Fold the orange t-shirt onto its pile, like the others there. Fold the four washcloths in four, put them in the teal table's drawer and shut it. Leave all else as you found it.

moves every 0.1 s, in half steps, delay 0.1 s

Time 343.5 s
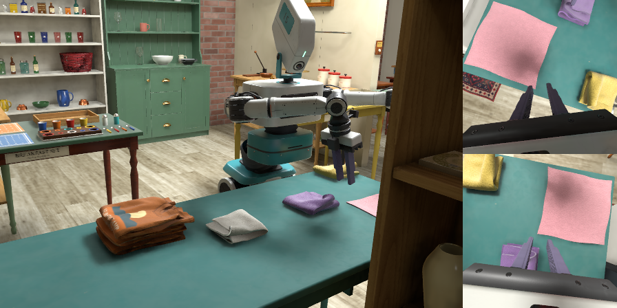C517 R597621580523596513555498417036e511565594 L651622619475595480415489552036e678572705

R535536506501500503500 L506534474496536489500
R530538506 L506536474495536491500
R530540503499500502500 L503538475495534491500
R525536503499500502500 L502536477496532489500
R514522503 L503522484497520492500
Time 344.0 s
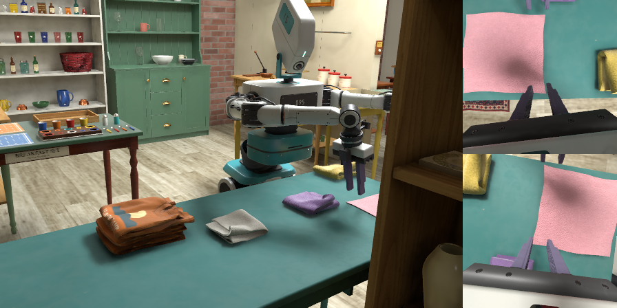C517 R607631581521597513555500417036e521569595 L652631612478597486437497578036e673575696

hold
R500500500 L500500500500500500500
hold
hold
hold
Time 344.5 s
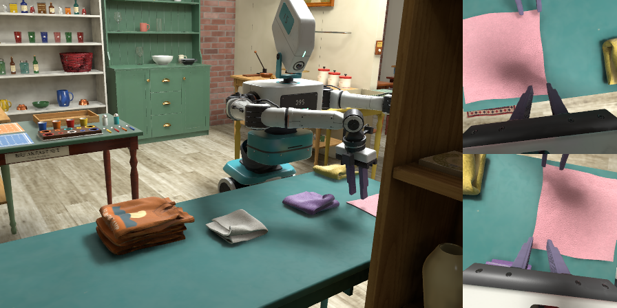C517 R608634582520597513556500417036e523570595 L653634610480597487444500583036e671576693

hold
hold
L502498501
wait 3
R501512498 L501512498
R502524496 L503524495
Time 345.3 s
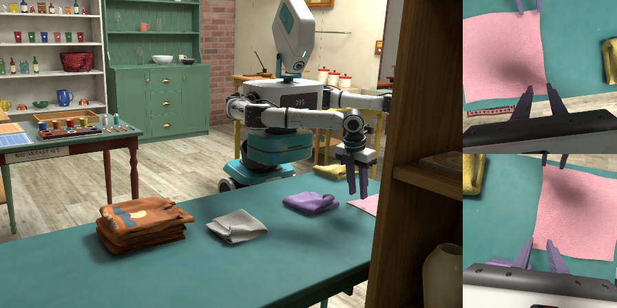C517 R608634582520597513556500417036e523570595 L653634610480597487444500583036e671576693

R503528495 L503528495
R502524496 L502524496
R501516498 L502518496
R501512498 L502512496
R501508498 L501508498
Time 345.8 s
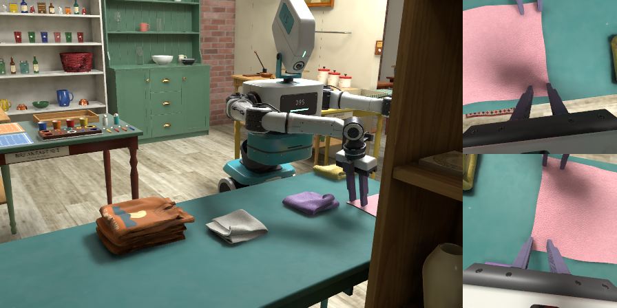C517 R609640581520597513556500417036e524573595 L654640609480597487444500583036e671579693

hold
hold
R496504507 L496504507
R490504515 L489504517
R481504529 L481504529
R474504539 L476504540
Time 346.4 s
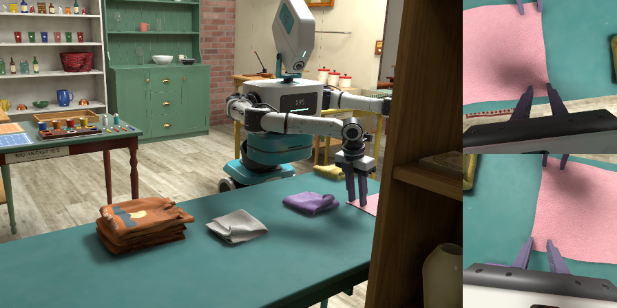C517 R608640582520597513556499417036e522573595 L653640610480597486444500583036e672579694

R468504547 L472504549
R466504552 L467504553e525494541
R465504554e461492499 L465504554e519494538
R465504554e462492499 L464504556
R466504555e464496500 L466504557
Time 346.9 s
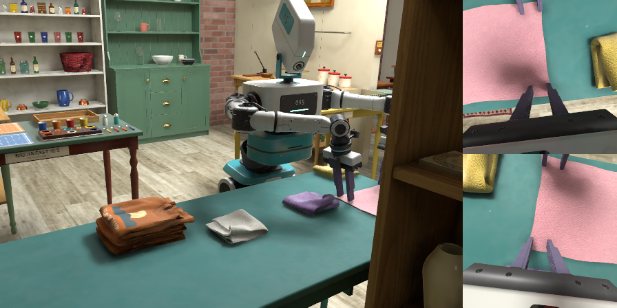C517 R600640594521597512555499417036e512572594 L645640622481597486444501583036e678578704

R464504556e466498501 L466504555
R465504554e468496502 L467504553
R467504549 L469504549
R474504540 L474504543
R479504534 L479504534
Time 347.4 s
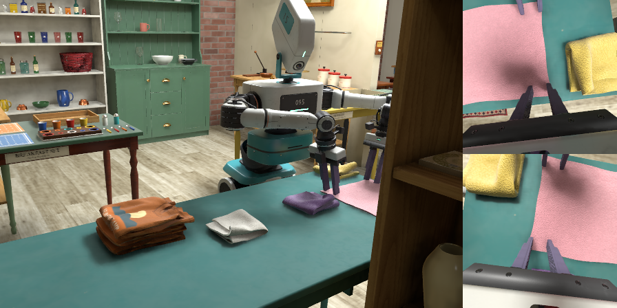C517 R591640607521597512555499417036e502571594 L636640635481597486444501583036e681579713

R486504520 L488504521
hold
hold
hold
R493504510 L493504510
